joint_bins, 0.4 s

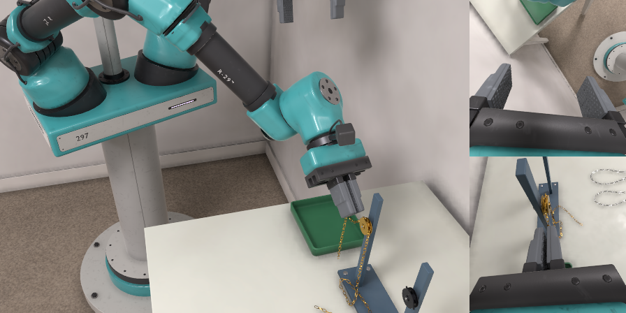R joints -25 63 83 -107 45 -60, 823 89 943, 79 -19 -58, -23 -97 0, 4. L joints -16 8 118 -25 40 143, 535 227 1138, 35 -15 -92, -87 -41 -27, 94. Camera 1179 -350 1463, -67 42 -61, 54 84 -1

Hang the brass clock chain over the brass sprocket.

135 142 124 111 128 144 0 128 128 128 128 128 128 255
